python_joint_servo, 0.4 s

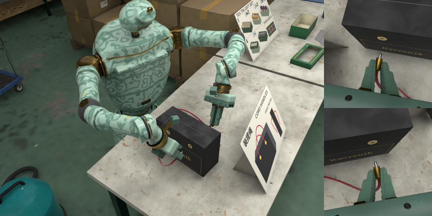R joints 107 24 -70 51 -112 106 -112, 704 -149 140, 8 49 -87, 95 23 21, 11. L joints 118 30 -92 85 -101 76 -45, 650 65 141, 27 -42 -86, -95 -24 -18, 11. Torso joints 166. Base. Camera 1243 -482 913, -67 36 -65, 52 85 -7
right.servo_j([1.875, 0.424, -1.229, 0.897, -1.957, 1.853, -1.954])
right.gripper.move(0.011)
left.servo_j([2.066, 0.527, -1.604, 1.491, -1.760, 1.320, -0.782])
left.gripper.move(0.011)
torso.move(0.166)
base.move(0.000, 0.000, 0.000)

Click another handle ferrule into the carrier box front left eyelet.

right.servo_j([1.875, 0.424, -1.229, 0.899, -1.957, 1.854, -1.953])
right.gripper.move(0.000)
left.servo_j([2.066, 0.523, -1.604, 1.490, -1.761, 1.320, -0.779])
left.gripper.move(0.000)
